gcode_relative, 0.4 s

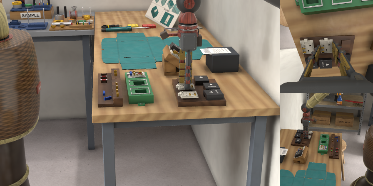R 728 -30 53, 0 0 -100, -3 100 0, 44. Base. Camera 569 -1565 603, 0 93 -36, 100 0 -1

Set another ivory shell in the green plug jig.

G91 G1 X1.0 Y0.5 Z0.1 A-0.1 B0.1 C0.0 S37.7
